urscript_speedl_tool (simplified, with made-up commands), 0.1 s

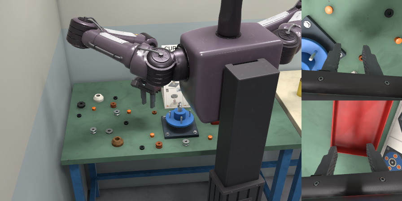R 356 935 1387, 0 100 0, -34 0 94, 51. L -28 924 1336, 1 100 0, -76 0 65, 37. Base. Camera 1047, -1 56 83, 100 2 0

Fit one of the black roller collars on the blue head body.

right: speedl(in_tool([0.000, 0.000, 0.000, 0.00, 0.00, 0.00]), a=5)
right: rq_move(137)
left: speedl(in_tool([0.097, 0.158, 0.145, 0.00, 0.00, 0.00]), a=5)
left: rq_move(170)
set_base([0.000, 0.000, 0.00])
